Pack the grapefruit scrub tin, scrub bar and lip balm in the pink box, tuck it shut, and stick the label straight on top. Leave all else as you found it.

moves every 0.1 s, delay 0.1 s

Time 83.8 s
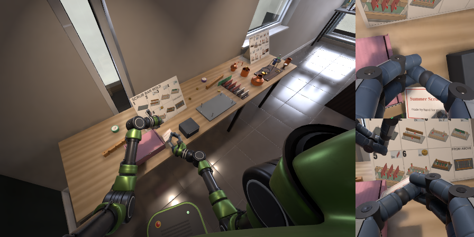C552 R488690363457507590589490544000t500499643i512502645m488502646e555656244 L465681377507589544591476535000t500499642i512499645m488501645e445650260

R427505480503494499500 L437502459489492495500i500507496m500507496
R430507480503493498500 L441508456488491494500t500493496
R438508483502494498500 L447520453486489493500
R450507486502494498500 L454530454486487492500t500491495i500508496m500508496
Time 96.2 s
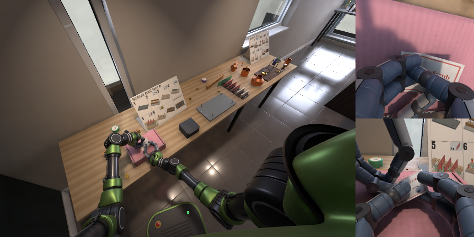C552 R452704354447504584583485553006t500486645i512512647m488508645e548657261 L439706356517597519572475564000t500498641i512500644m488501644e439653251

R508499499m500510502 Lt500491495m500508496
R509499499m500511503
R510499499m500512503
R511499500 Lt500488494i500511495m500510495
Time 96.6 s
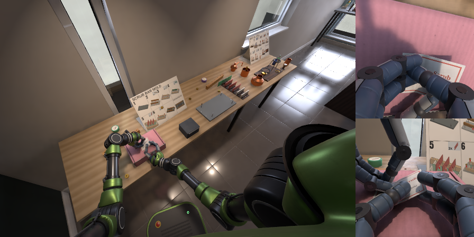C552 R454704354446504584583485554007t500486645i512512647m488509645e549657260 L439706356517597519572475564000t500499641i512500644m488501644e439653251

R513499500m500512502 Lt500487493i500511494m500511494
R514499499m500511502
R515499498 Li500510495m500510495
R512499498m500501500
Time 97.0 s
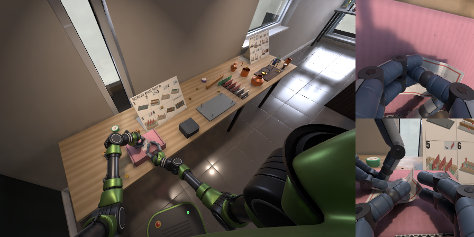C552 R457703354447504585583485553010t500486645i512512647m488516647e550657259 L439706356517597519572475564000t500499641i512501644m488501644e439653250

R507500500m500494499
Rm500492499
hold
Lt500488494
